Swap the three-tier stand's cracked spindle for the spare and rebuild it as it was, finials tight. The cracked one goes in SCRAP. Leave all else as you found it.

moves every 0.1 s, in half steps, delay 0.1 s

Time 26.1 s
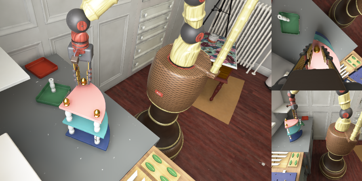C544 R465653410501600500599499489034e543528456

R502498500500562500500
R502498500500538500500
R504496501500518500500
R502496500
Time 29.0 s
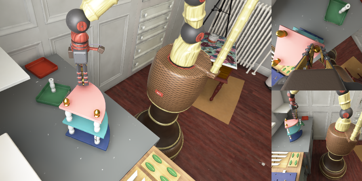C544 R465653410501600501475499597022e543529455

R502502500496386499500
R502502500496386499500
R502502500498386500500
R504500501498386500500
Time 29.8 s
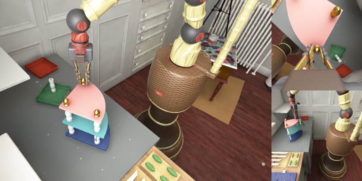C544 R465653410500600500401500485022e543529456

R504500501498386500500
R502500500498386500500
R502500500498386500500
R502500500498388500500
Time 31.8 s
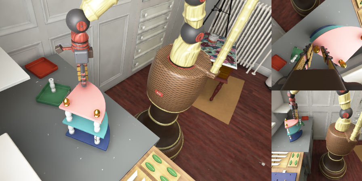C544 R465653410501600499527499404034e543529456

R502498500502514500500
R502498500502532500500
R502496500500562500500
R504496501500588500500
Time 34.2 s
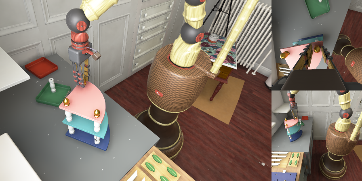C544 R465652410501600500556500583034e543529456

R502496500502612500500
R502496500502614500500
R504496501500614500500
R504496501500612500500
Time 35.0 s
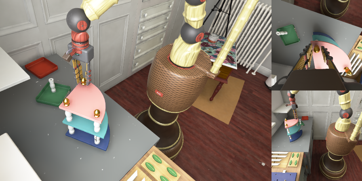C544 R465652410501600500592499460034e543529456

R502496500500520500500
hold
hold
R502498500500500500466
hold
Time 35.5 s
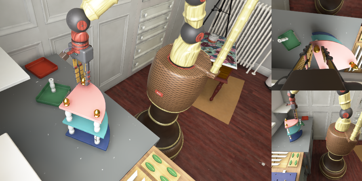C544 R465652410501600500582499443034e543529456

hold
R503496503
R503496503e486496490
R501496502500496500500
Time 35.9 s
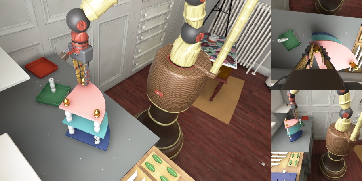C544 R465652410501600500582499443023e543529456

R501498502500484500500
R501498502500468500500
R502500500500440500500
R502502500500412500500
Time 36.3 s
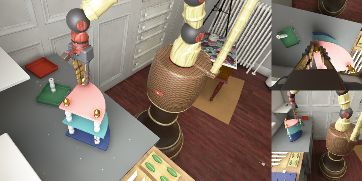C544 R465652410501600500590499456023e543528456

R502502500500396502500
R502502500498388501500
R502502500498386501500
R502502500498386501500
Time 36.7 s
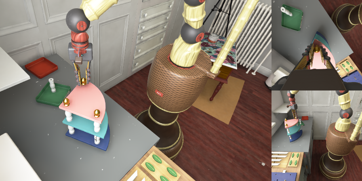C544 R465652410501600500597499526023e543529456

R502502500500386502500
R502502500498386501500
R502502500498386501500
R502502500498386501500
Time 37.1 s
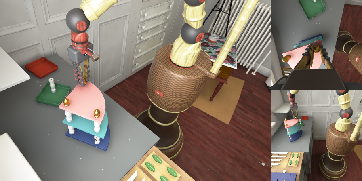C544 R465652410501600500550499586023e542529455

R502502500498386501500
R502502500498386501500
R502502500496386501500
R502502500496386501500
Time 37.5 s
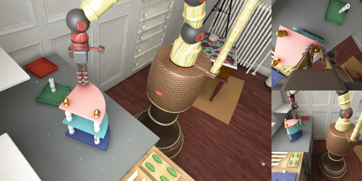C544 R465652410501600501475499597023e543529455

R502500499496386499500
R502500500498386500500
R502500499498386501500
R502500499498386501500
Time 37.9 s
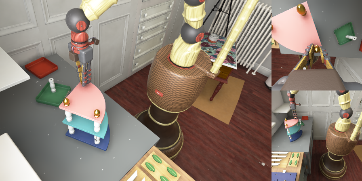C544 R465652410501600500414501551023e543529456

R502500500498386501500
R502498500498386500500
R502498500498386501500
R502496500498386501500
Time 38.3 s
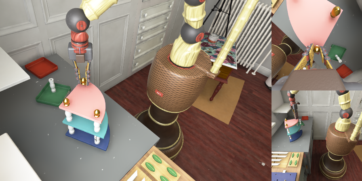C544 R465652410501600500403501475023e543529456

R504494501500386502500
R504492501500386502500
R504490501500386500500
R504490501498390500500
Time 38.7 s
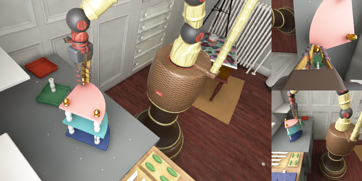C544 R465652410501600500441500419023e543528456

R502490500498398500500
R502492500498412501500
R502492500500434502500
R504494501500458500500
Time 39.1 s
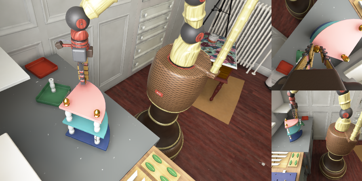C544 R465651410501600500514499401023e543528456

R504496501500480500500
hold
hold
hold
R501484502
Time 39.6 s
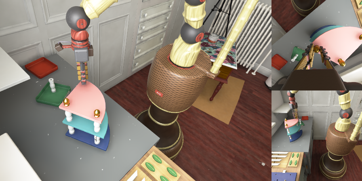C544 R465651410501600500527500404023e544528456

R501472502
R502450500
R504438501
R507434498500504500500
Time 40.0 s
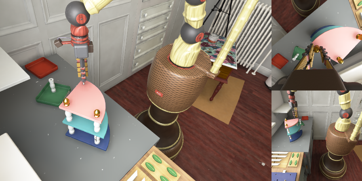C544 R465645410501600500527499404023e545527457

R513444497500510500500
R530460487500530500500
R547470474500554500500
R570480463502576499500
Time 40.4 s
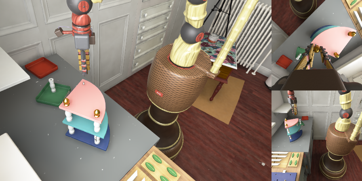C544 R468635408500600499513499401023e550523459

R584486458502590499500
R591492456500596498500
R591500456500598498500
R589510455500598498500
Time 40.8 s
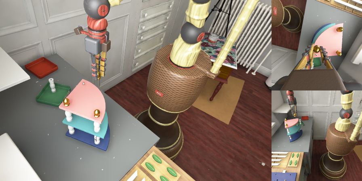C544 R484633399500600500453500412023e559519458

R584524456500596498500
R580544457498590500500
R575562462499584498500
R565582468500572498500
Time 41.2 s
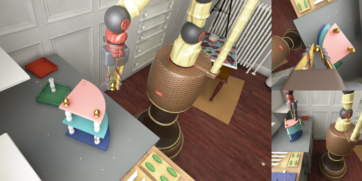C544 R499638391500600500413500451023e566518456

R554592474500562498500
R546604478500552500500
R542606481498546500500
R539606483498544500500
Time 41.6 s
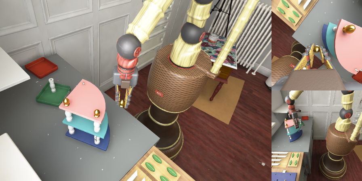C544 R512659385501600501400501497023e565522448

R537608484498544500500
R537608484500542500500
R537608482500542500500
R539606483498542500500
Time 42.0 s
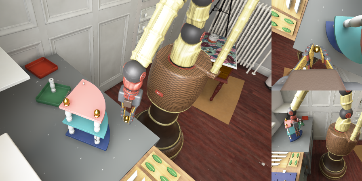C544 R520681381501600501404501527023e561531438

R537606482498542501500
R529600489498534501500
R521592491498524500500
R511576496498512500500
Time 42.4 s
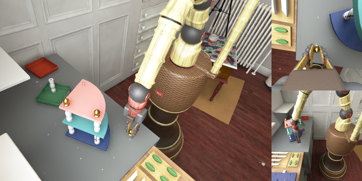C544 R527702377501600501414500551023e558543426

R504560501
R499538504
R497520503
hold
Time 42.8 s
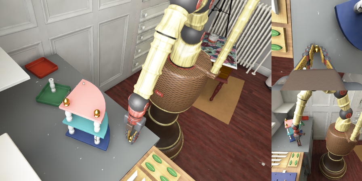C544 R528714377501600500416501554023e555552420

R500502502
hold
hold
R500502502500500500520
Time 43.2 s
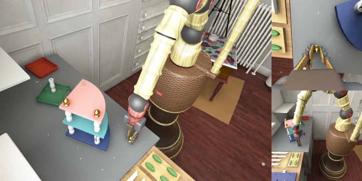C544 R528714377501600500416500554023e555553420

hold
hold
hold
hold
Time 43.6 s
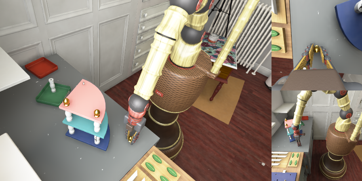C544 R528715377500600501416500554027e555553420

hold
hold
hold
hold
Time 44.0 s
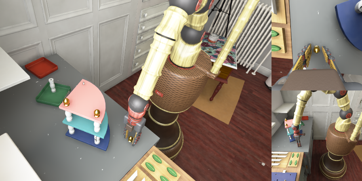C544 R528715377501600500416500554043e555553420

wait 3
R499496504
hold
hold
R499498504
hold
hold
R500486502
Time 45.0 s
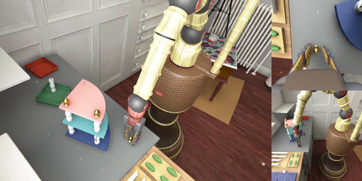C544 R527715377501600501416500554043e555553420

R500474502
R500450502
R499432504500502500500
R491410502500512500500
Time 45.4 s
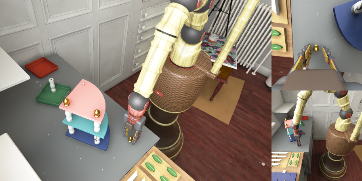C544 R527710377501600500416500554043e556550422

R483398502500524498500
R470392503500538498500
R461392501500548500500
R458394502500554500500
